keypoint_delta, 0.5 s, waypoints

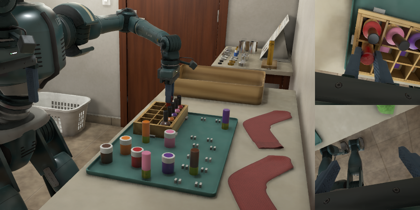R -289 251 695, 0 100 0, -46 0 -89, 110. L 53 443 1326, 1 100 0, -31 0 -95, 23. Base. Camera 520, 1 33 94, 100 -2 0

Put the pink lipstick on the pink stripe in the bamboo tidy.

R500500500 L500501501495499484504499513 B500500500
